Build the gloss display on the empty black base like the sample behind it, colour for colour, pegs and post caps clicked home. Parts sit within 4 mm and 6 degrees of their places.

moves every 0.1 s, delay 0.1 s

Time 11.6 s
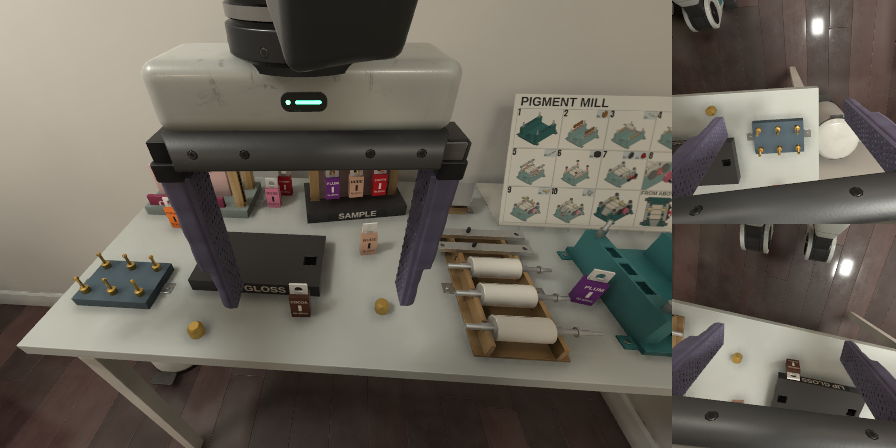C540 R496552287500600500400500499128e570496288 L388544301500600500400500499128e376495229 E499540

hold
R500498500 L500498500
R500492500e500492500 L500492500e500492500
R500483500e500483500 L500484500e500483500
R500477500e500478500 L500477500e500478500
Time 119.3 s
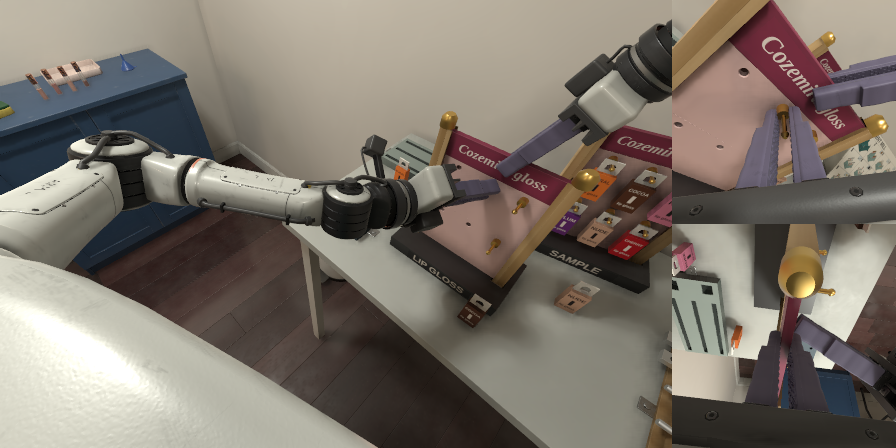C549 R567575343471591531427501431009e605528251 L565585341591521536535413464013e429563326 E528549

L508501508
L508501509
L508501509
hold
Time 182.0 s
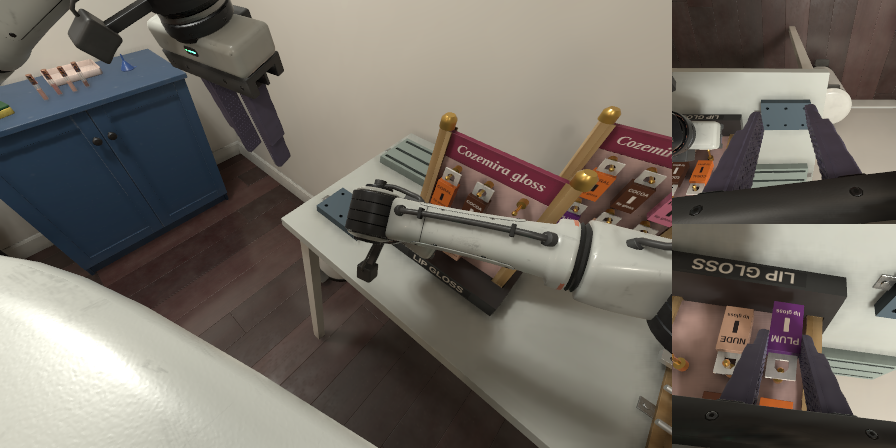C549 R546617346551571549431500573033e570549271 L476565339515597521420500560047e400535319 E528549

R503500502
R505500505
R507500507
R508500508
R508500508
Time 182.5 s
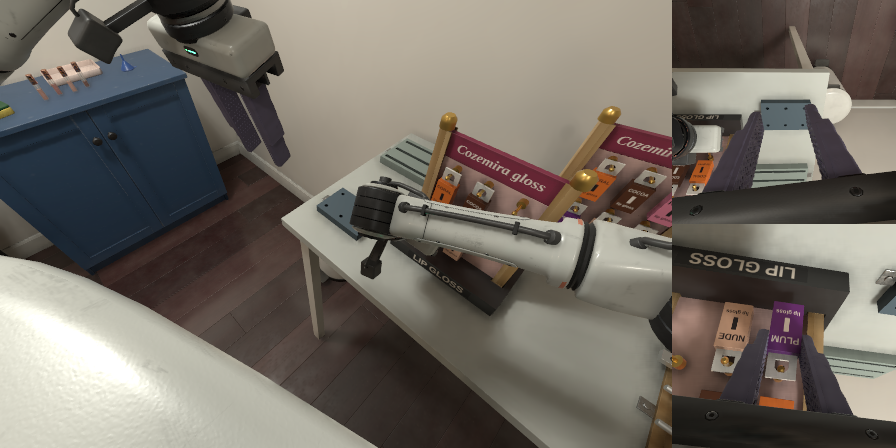C549 R548617348551571549431500573033e571549271 L476565339515597521420500560047e400535319 E528549

R507501506
R505502504
R503502503
hold
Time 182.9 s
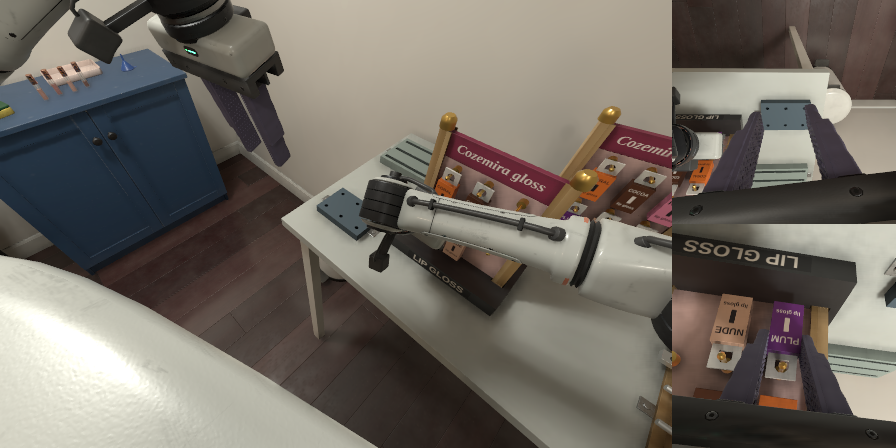C549 R551617350551571548431500573033e572550270 L476565339515597521420500560047e400535319 E528549

hold
R500500500
hold
R500500500500500500513
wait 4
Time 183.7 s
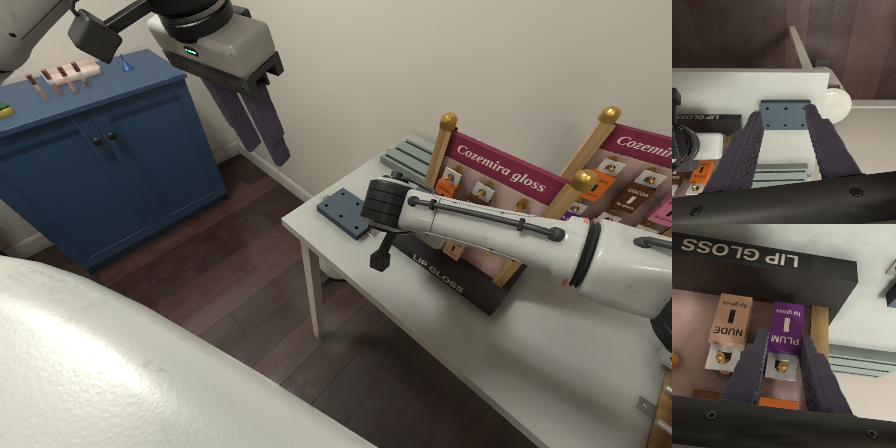C549 R551618351551571549431500572043e572550270 L476565339515597521420500560047e400535319 E528549

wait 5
R499500499
R493495493
R486489486
R482484483e498491502
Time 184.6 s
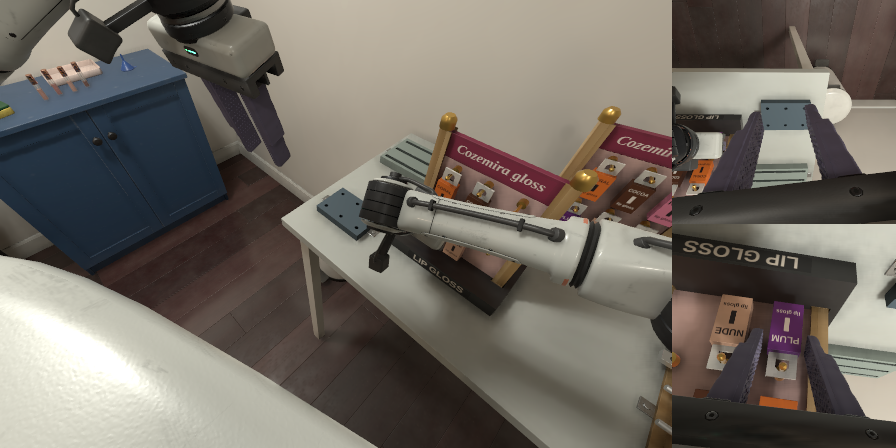C549 R550617349551571549431500573046e572549270 L476565339515597521420500560047e400535319 E528549

R482481483e496489503
R487474488e499486502
R494466494e501481502
R498456499
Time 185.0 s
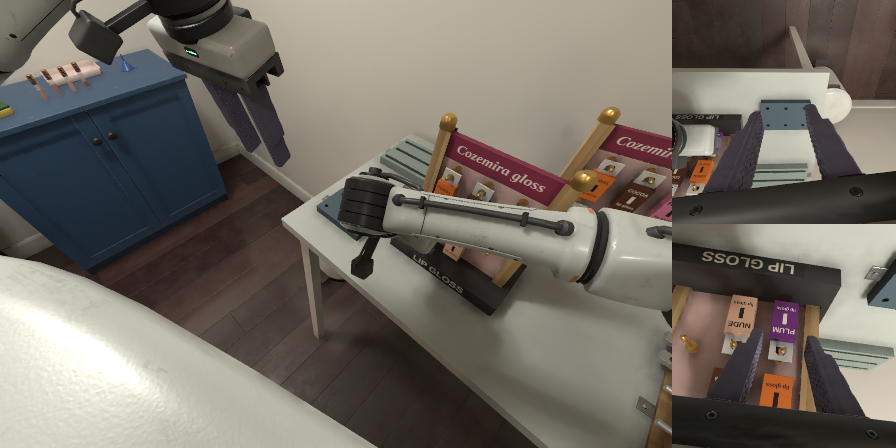C549 R543610343551571549431500572046e571545271 L476565339515597521420500560047e400535319 E528549

R500448500
R500443500
R500443500e501470498
R500443500e499467497
